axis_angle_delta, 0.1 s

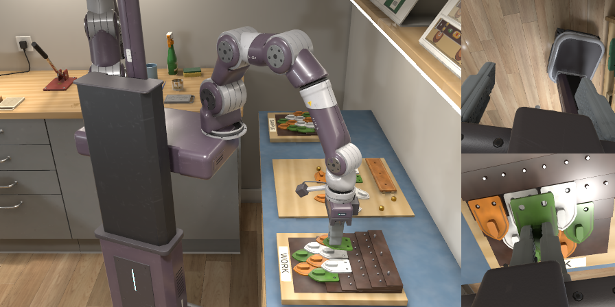R -104 -553 98, 1 1 -100, -93 -36 -2, 11. L 364 377 263, 0 0 -100, 0 -100 0, 94. Base. Camera -1066 -697 849, 81 35 -47, 39 -92 -3

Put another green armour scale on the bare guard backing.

right position: -5.0 -1.5 -0.3; rotation: -0.30 0.95 0.04 0.7; gripper: 0.0
left position: 0.0 0.0 0.0; rotation: 0.94 -0.35 0.06 0.1
base: 0.0 0.0 0.0
